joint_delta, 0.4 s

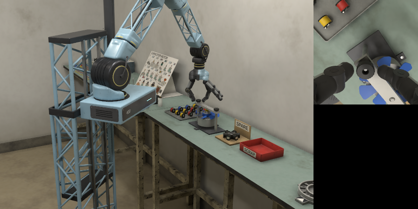R joints -71 37 0 107 0 35 58, 266 609 149, 0 1 -100, 97 23 1, 35, tips 0 -30 176, 30 125 156, 0 28 178, -30 125 156. Torso joints 561. Base. Camera 969 -1486 793, -40 87 -30, 91 42 -1

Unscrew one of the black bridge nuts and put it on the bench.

R400507373499628508888499t500500500i500500500m500500500r500500500 B500500500
